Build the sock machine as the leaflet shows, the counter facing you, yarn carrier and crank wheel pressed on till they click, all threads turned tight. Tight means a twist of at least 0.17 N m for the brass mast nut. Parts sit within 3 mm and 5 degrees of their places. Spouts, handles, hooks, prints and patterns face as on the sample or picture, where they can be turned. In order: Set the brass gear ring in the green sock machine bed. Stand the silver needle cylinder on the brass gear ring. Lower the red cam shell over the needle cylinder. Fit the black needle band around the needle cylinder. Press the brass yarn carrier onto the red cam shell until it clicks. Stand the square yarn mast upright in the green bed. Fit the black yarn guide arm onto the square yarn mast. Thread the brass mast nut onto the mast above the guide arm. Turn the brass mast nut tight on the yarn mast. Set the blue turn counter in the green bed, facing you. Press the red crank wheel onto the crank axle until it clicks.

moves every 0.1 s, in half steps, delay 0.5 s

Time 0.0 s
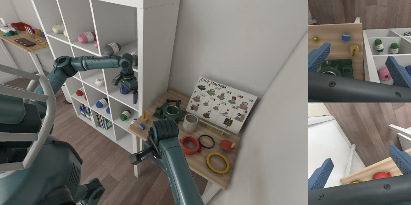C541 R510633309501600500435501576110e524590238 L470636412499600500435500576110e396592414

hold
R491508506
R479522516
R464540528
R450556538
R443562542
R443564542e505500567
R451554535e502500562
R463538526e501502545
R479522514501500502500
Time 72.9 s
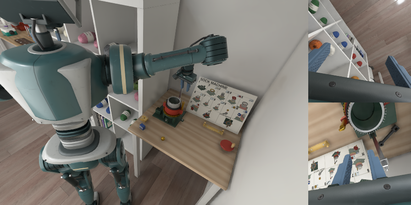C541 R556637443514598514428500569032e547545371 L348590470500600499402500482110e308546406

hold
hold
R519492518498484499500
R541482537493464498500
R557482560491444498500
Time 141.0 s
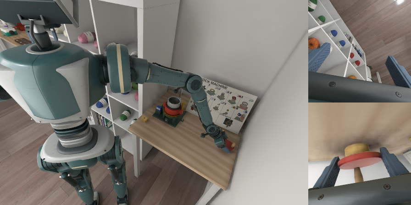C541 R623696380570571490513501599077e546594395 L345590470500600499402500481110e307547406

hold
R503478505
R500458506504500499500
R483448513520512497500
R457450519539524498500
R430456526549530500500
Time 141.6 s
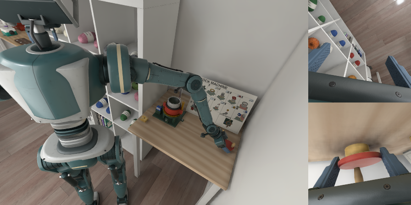C541 R623696380570571490513501599077e546594395 L345590470500600499402500481110e307547406

R408460534556532500500
R392468538560536501500
R388478539563538504500
R382486541562536507500
R380492539556534508500
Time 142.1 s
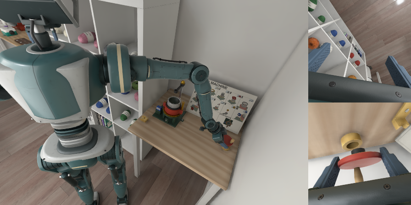C541 R614684384570572498527477593077e549576393 L345590470500600499402500481110e307547406

R380498537550530510500
R378502540548528510500
R376506540549530512500
R380510539549530514500
R380516539552530516500
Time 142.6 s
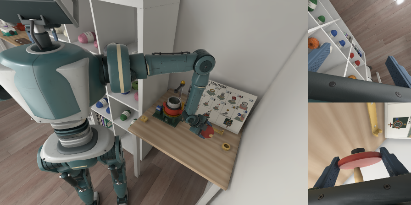C541 R583679395569571514555436553077e550565390 L345590470500600499402500481110e307547406

R380522539554532519500
R388530537558534524500e474590544
R394536536558534526500
R421532529547528521500
R448526515533520516500
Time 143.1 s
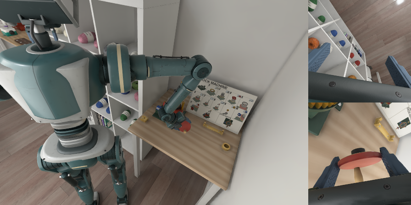C541 R550681406566569529572430502077e549577394 L345590470500600499402500481110e307547406

R477514508519510510500
R492506502
hold
hold
R503494505498506492500
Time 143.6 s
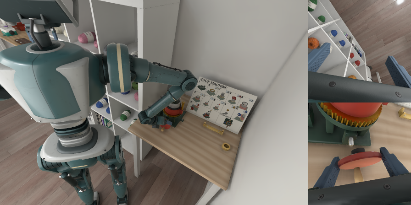C541 R526689415563565542577456454077e541599403 L345590470500600499402500481110e307547406

R507488511496510485500
R503492510497508488500
R501496504
hold
hold
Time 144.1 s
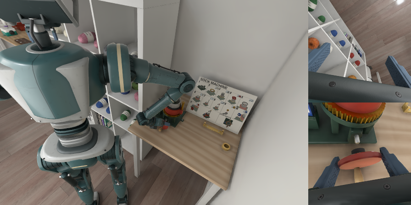C541 R526689415565564542575456451077e540601404 L345590470500600499402500481110e307547406

R500500500
R503502503501500502500
R506502507502500501500
R506500509502500501500
R506498509
R506498509
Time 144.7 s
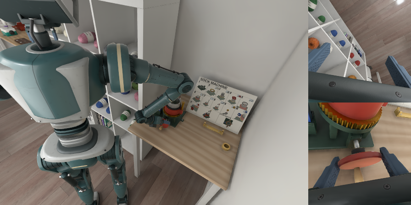C541 R526688417569561539571452449077e540602405 L345590470500600499402500481110e307547406

R506500509
R507500511
R507500511
R506498509
R506498509
